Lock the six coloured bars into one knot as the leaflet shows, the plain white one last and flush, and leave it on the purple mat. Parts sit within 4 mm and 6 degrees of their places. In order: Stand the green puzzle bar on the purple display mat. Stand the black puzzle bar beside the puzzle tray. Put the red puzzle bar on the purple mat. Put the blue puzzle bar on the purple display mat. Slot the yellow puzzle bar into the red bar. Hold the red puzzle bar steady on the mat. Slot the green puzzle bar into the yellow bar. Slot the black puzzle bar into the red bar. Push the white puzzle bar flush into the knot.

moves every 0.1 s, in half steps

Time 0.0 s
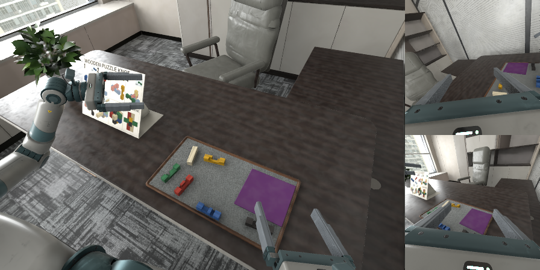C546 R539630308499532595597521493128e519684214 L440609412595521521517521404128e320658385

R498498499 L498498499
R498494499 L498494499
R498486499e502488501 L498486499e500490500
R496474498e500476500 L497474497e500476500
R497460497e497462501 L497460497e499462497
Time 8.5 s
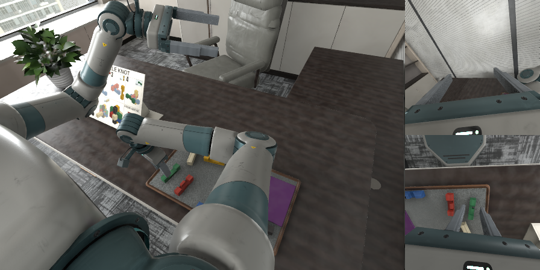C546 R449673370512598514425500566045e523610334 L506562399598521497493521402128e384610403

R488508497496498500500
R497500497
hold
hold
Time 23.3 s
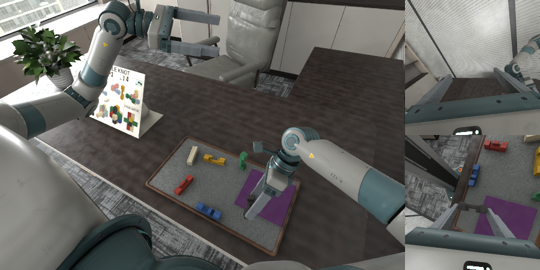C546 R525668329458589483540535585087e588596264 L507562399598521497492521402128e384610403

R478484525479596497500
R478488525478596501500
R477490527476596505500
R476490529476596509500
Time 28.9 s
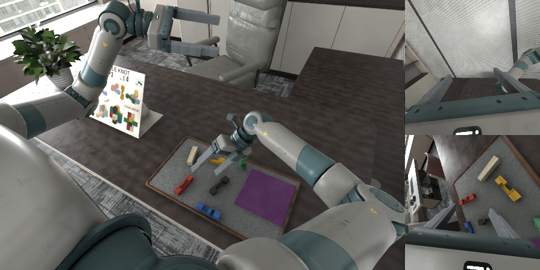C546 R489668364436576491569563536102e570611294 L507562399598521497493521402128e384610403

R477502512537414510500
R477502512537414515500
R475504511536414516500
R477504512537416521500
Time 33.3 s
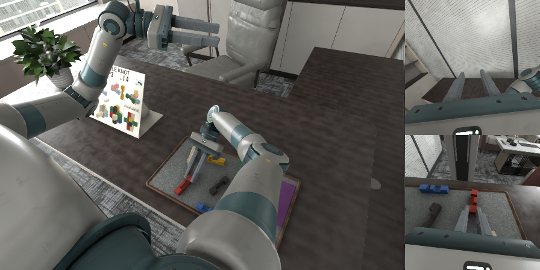C546 R473684366453564440421500562021e528616329 L506562399598521497493520402044e384610403

hold
hold
R502494496 L498502490
R502486495 L492508479501502503500
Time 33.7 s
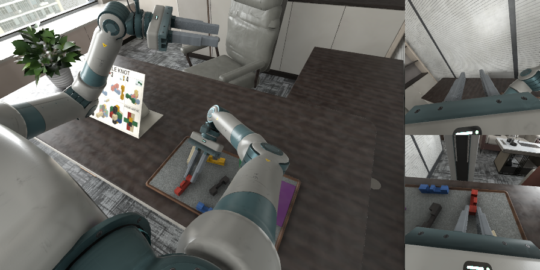C546 R473684366453564440421500562021e528615329 L506562398598521497493520402044e384611402

R512476492503506499500 L484524458500504504500
R528464486503516497500 L475542434500508509500
R558460478504530495500 L468566415500510511500
R592462467505546494500 L464582405499512513500
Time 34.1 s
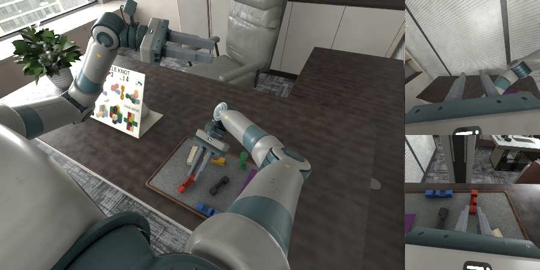C546 R479678364448567447429501570021e539615323 L501571388596526493487520403044e380613401

R617468458505560494500 L462598404498512514500
R633474452504568495500 L461604406498514514500
R641478449503572499500 L463612411497514516500
R643482450501574503500 L463616416498514514500
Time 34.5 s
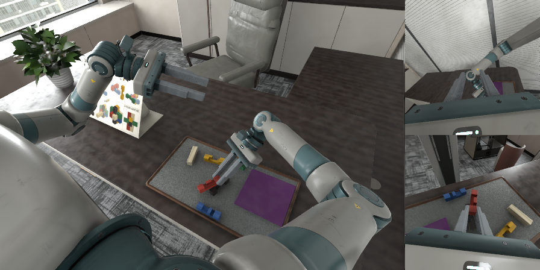C546 R499674358436570470458500591021e566614297 L496587373593533486480517404044e372622394

R644486448501574507500 L465618421496514514500
R645488451500572509500 L468622424498514514500
R640490451500562511500 L470624430497514516500
R630496455498550510500 L470628434497514516500
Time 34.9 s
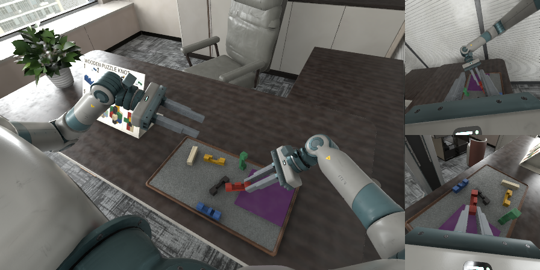C546 R528672348425567503504499600021e581612265 L490611359588541477469513406044e363631384

R607506462499536508500 L472630439498514514500
R580516472500522504500 L473632444498512514500
R549520485 L475634449498512514500
R521520492 L476636452498512514500
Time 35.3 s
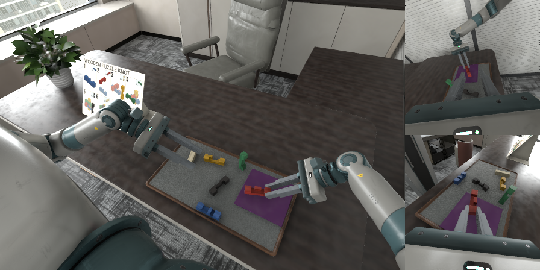C546 R542675344424564513517500599021e583610253 L486635349582548470461509408044e354638374

R506514496 L478638457498514514500
L480638461498514514500e477516468
L482634466498512514500e485514474
L485628469498510514500
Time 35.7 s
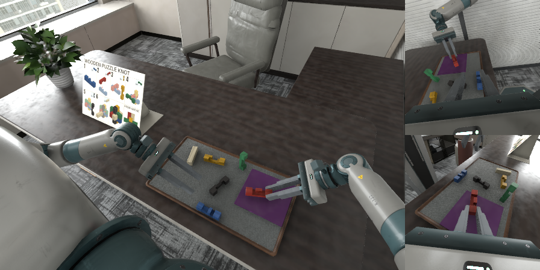C546 R542677344425564513517500599021e583611253 L483659342576554463454504411044e350641367

L486606476499508513500
L490580483499508508500
L493548490
hold
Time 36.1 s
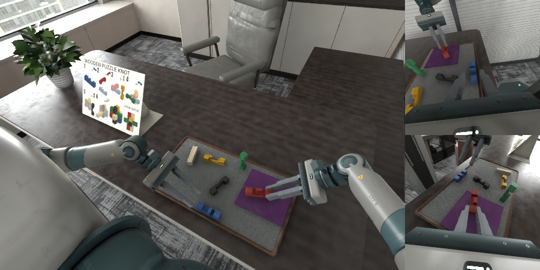C546 R542677344425564513517500599021e583611253 L482673339571557459450500413044e349643364

L497506497501500503500
hold
L498498499
hold
hold
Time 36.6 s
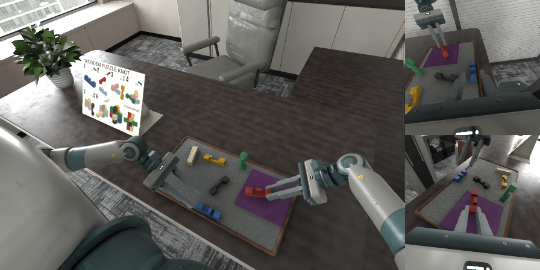C546 R542677344425564513517500599021e583611254 L482673339571558459450500413044e350644364

hold
R495498502 L496496498
hold
hold
hold
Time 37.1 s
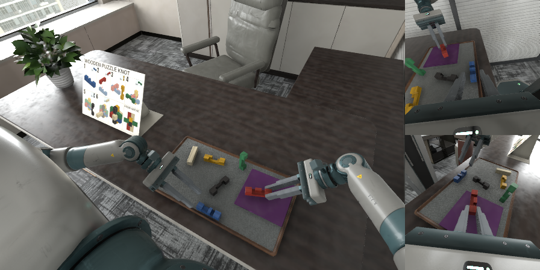C546 R542677344425564513517500599021e583611254 L481673339571558459450500413044e349644364

hold
L502504496
L505512494
L510524492
L515532491
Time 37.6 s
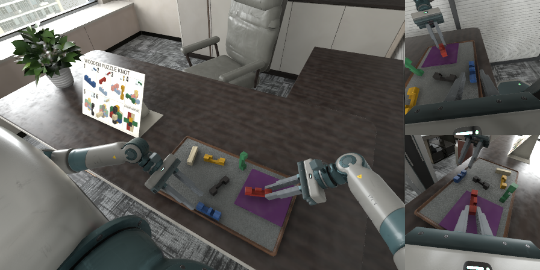C546 R542677344425564513517500599021e583611254 L483676338571558459450500413044e350645363

L517536490
L516536489
L511528490500502500500
L508520493
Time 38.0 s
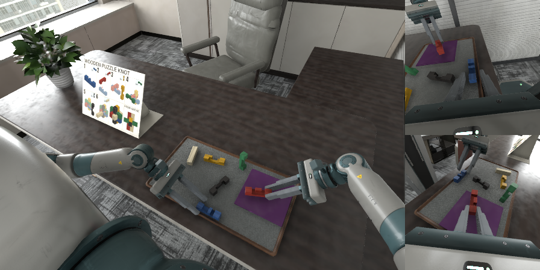C546 R542677344425564513517500599021e583611254 L486682337570558459449500414044e353647360

hold
hold
hold
R498498499 L498498499500498500460
L498498499500498500460
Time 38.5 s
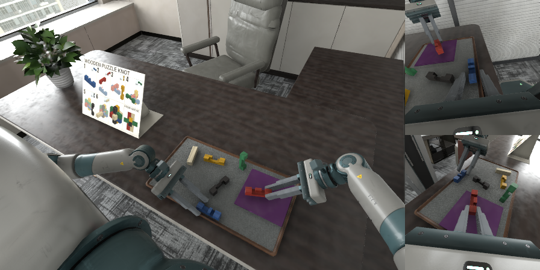C546 R542677344425564513517500599021e583611254 L486683337570558459449500414032e354648360

L498498499500500500468
hold
hold
L498492499
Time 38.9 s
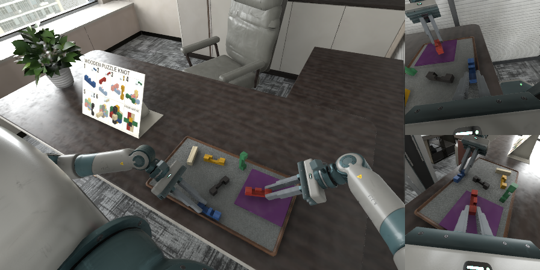C546 R542677344425564513517500599021e583611254 L486683337570558458449500414021e354648360

L499480497497500501500
L503464499491496509500
L508452497482490520500
L519444497470482537500
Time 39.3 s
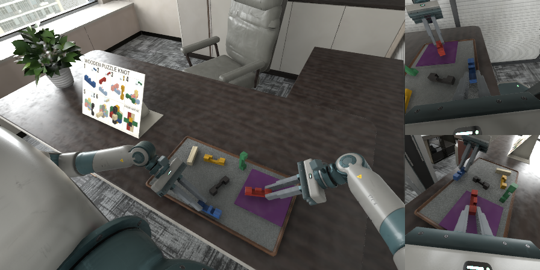C546 R542677344425564513517500599021e583611254 L487678336568559457452493413021e356647362

L526442496459474552500
L537444497452466564500
L543450497450460572500
L550454496453456575500
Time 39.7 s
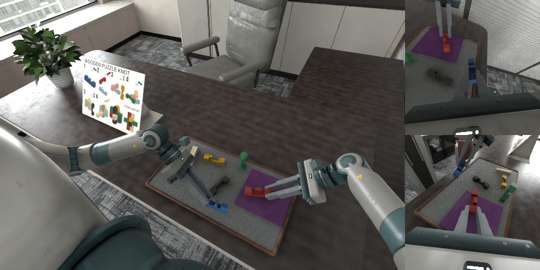C546 R542677344425565513517500599021e583611254 L493668336555568451477456413021e375648368

L553460495459454578500
L557466495465452578500
L560472494468452580500
L563476496473450580500
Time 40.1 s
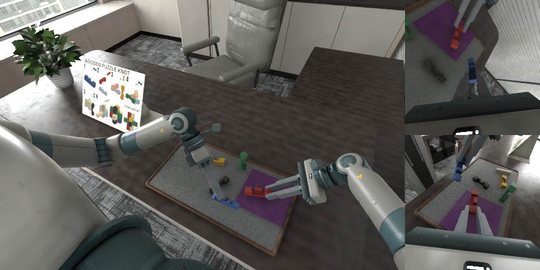C546 R542677344425564513517500599021e583611254 L503662336535577446527437428021e402644373

L563482496477448582500e644444512
L563488496483446582500e634424523
L566492495490444581500e628410527
L568500495495444579500e628402522
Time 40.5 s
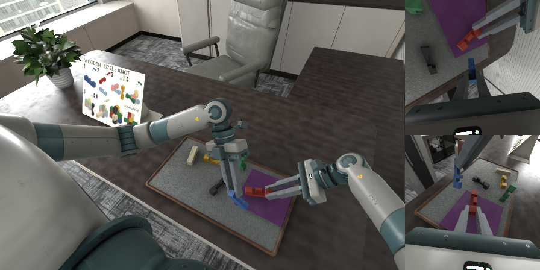C546 R542677344425564513517500599021e583611254 L515660335512581443575455452021e426632376

L570508496499446576500e629408501
L569518502501454566500
L565524507503464552500e609430468
L553528515505476533500e581440475
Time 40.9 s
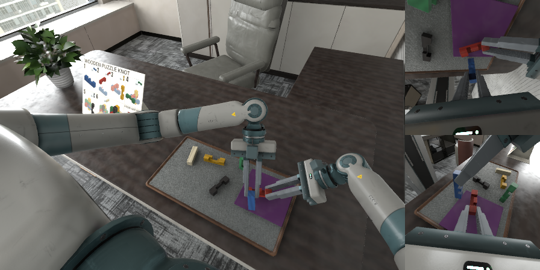C546 R542677344425564513517500599021e583611254 L528663335493581442597493477021e448618374

L538528523e555454485
L522522525503494503500
L508514521
L502506510
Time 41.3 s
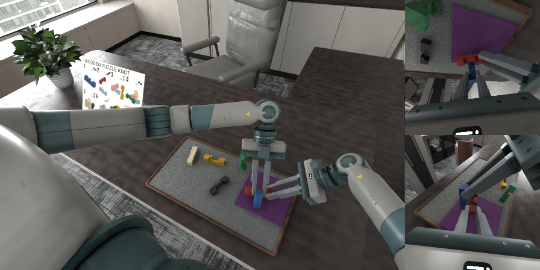C546 R542677344425564513517500599021e583611254 L533668339490582443599500483021e454612373

hold
hold
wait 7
R498498499
R498498499499500502500 L497498501
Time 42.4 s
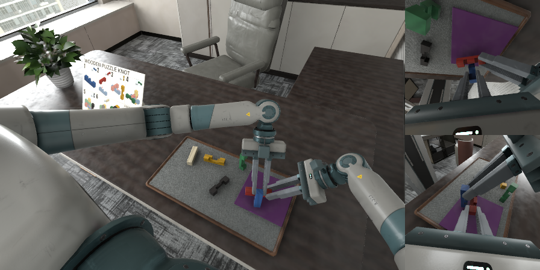C546 R542677344425564513517500599021e583611254 L533668340490582443599500483021e455612372

L499498502
R498498499 L500498504502500501500
L500498504
L499498508
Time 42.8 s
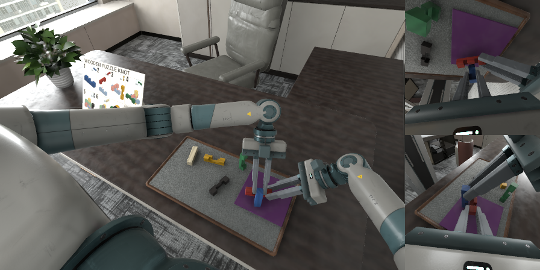C546 R542677344424564513517500599021e583611254 L534668340490582444599500483021e455611372

L498498510
L500496511
L500496511
L500496511
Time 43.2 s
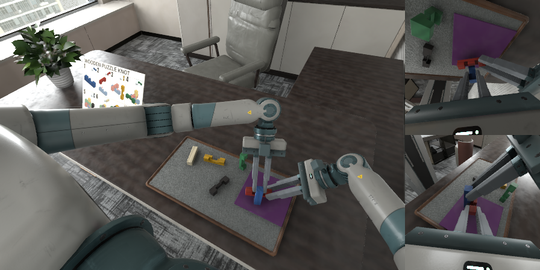C546 R542677344424564513517500599021e583611254 L534668342490582444599501483021e456610372

L500498511
L499498508
R498500499 L498500505
R498502499 L497502501
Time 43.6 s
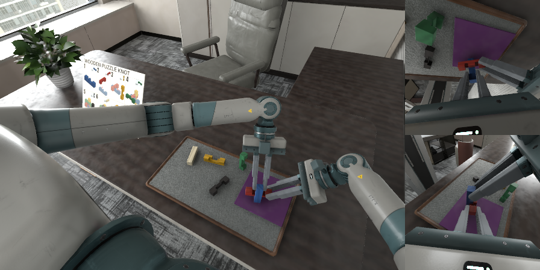C546 R542677344424564513517500599021e583611254 L534668344490582444599501483021e456610373

R496504498 L497504501
L496504498
R496502498
hold
hold
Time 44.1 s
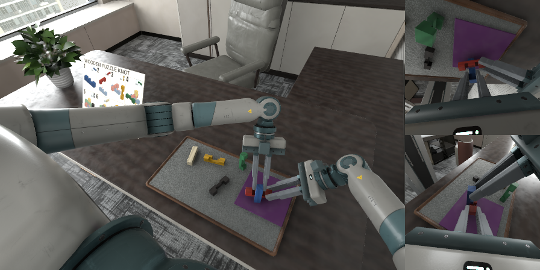C546 R542677344424563513517500599021e583611254 L534669344490582444599500483021e456610372

L498498499
hold
hold
hold
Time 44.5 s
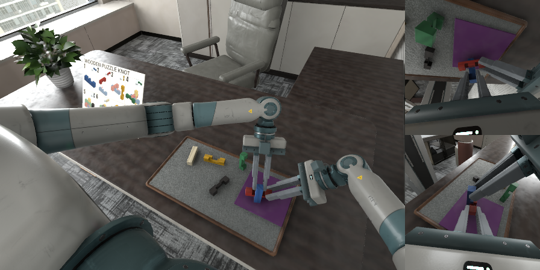C546 R542677344424563513517500599021e582612254 L534669344490582444599501483021e457609372

L496498498501500498515
hold
hold
hold
L497496501
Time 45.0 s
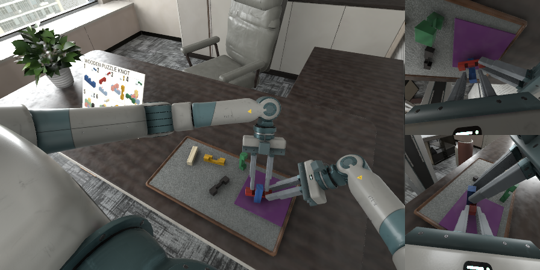C546 R542677344424563513517500599021e582612254 L534669344490582444599500483036e456610373

L497490503
L497478507
L499462513
L494452524
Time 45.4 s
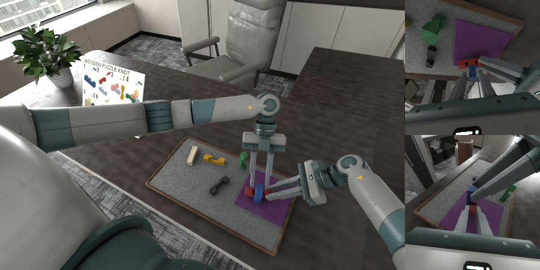C546 R542677344424563513517500599021e582612254 L535665346490582444599500483036e456608374

L483450538502502501500
L465458559504504500500
L445478578507508499500
L426496596508510497500e444482562
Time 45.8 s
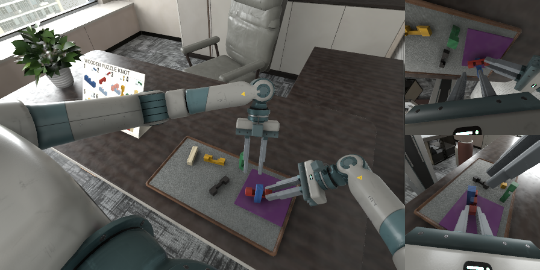C546 R542677344424563513517500599021e582612254 L528659356489584447598500480036e452605380

L413514606510512498500e432484564
L406526611510512498500e426488561
L406536611510512498500
L410542609510512498500
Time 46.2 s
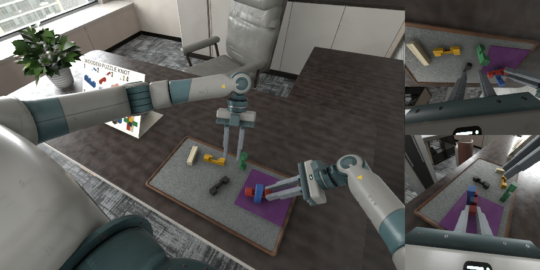C546 R542677344424563513517500599021e583612254 L512664376487587453596500473036e439603391

L418546599510512498500
L429546584510510498500
L446538561507508499500
L465526539
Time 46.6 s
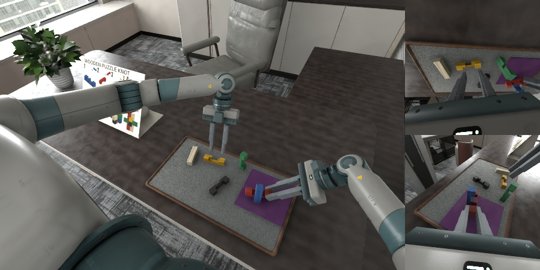C546 R542677344424563513517500599021e583612254 L501672390486590458595500468036e429604396

L483514519503502499500
hold
hold
hold
L498498499500500500540
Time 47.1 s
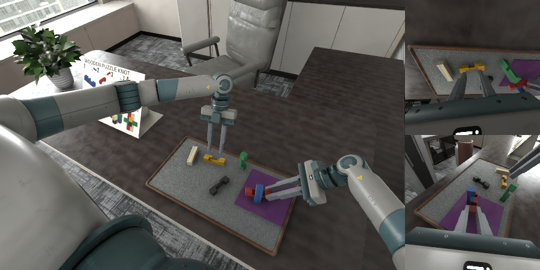C546 R542677344424563513517500599021e583612254 L500673391486590459594500467036e427604397

L498498499500500500540
L498498499500500500540
L496498498500500500530
hold
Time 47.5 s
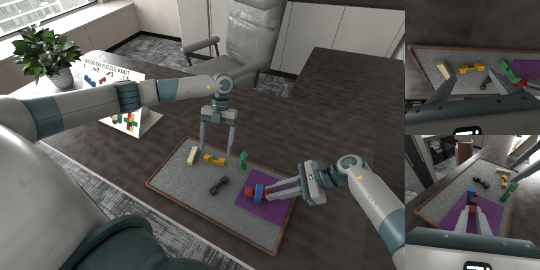C546 R542677344424563513517500599021e583612254 L500673391485590459594500467105e427604397

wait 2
L498498499
L498500499
L497504497
L494512495
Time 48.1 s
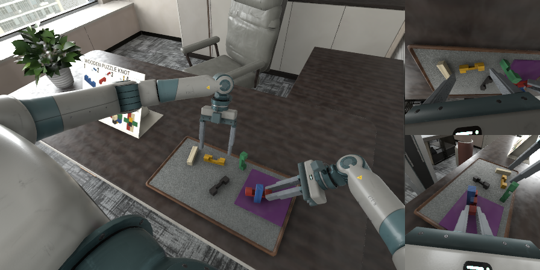C546 R542677344424563513517500599021e583612254 L500674391485590459594500467104e427604397

L493522492500502500500
L492530490
L492536488
L492538488
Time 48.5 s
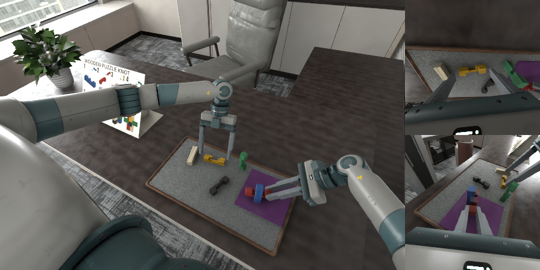C546 R542677344424563513517500599021e583612254 L499679389485590459594501466104e427607396

L493534490
L496528494
L495520496
L495512496
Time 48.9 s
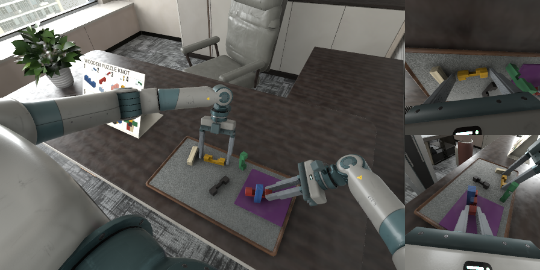C546 R542677344424563513517500599021e583612254 L498684388485590459594501466104e427609394

hold
hold
L498498499
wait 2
L498498499501502498460
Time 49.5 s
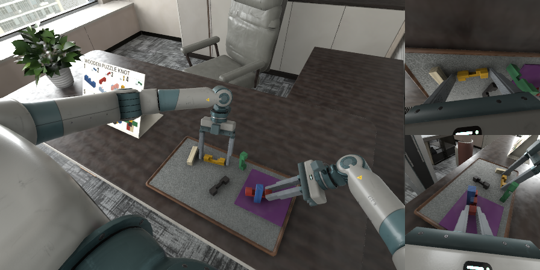C546 R542677344424563513517500599021e583612254 L498685388485590459594500466104e427610394

L498498499501502498460
L498498499500500500460
L498498499500500500490
L498496499500500500490
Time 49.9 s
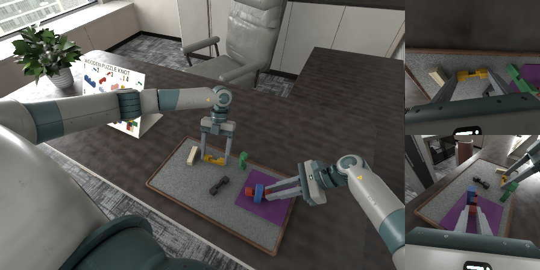C546 R542677344424563513517500599021e583612254 L498685388485590459594500466087e427610394

L496488498500500500490
L497474497500502496500
L503454493498508484500
L510436487499516469500
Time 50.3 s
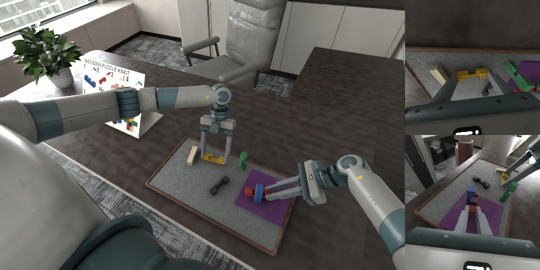C546 R542677344424563513517500599021e583612254 L498681388487590459593498464087e425609395

L520422476498528451500
L528414467500538436500
L539414456505544425500e421518515
L550420448512546420500
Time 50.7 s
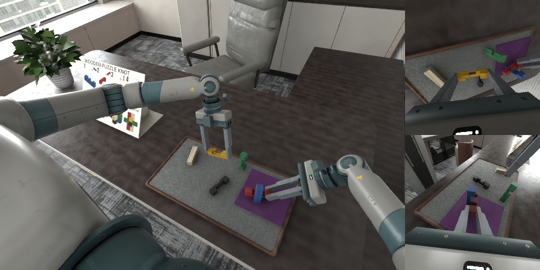C546 R542677344424563513517500599021e583612254 L504667383511592461578468446087e412609400

L557430440517546418500
L564440435524546417500
L569450430531544417500
L572458427539540419500
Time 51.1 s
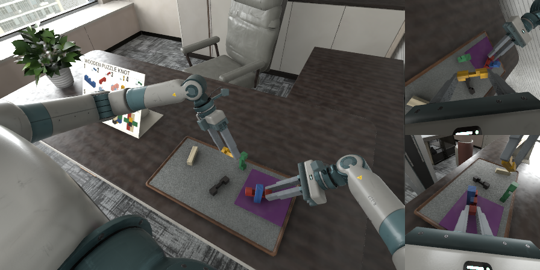C546 R542677344424563513517500599021e583612254 L515656372544583467537449423087e401615399

L573468425544538421500
L575478422550534424500
L575486420555530426500
L575496420555524431500
